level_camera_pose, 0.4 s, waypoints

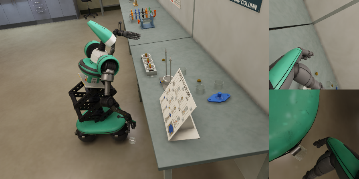R -201 1552 1444, -1 90 -44, 34 42 84, 96, tips 15 -9 124, 24 103 125, 6 103 126, -10 40 66, -21 39 59. L -69 740 1985, 66 -4 -75, -69 -41 -59, 96, tips 15 12 123, 21 -106 124, 4 -106 125, -13 -107 122, -28 -104 102. Base. Camera 1740, -6 58 81, 99 11 0
R450888611499590456534542584096t500500500i500500500m500500500r500500500l500500500 L483685746566496425431459441096t500500500i500500500m500500500r500500500l500500500 B500500500

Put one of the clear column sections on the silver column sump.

R451895612500590456534541584096i500499500m500499500 L483685746566496425430459441096
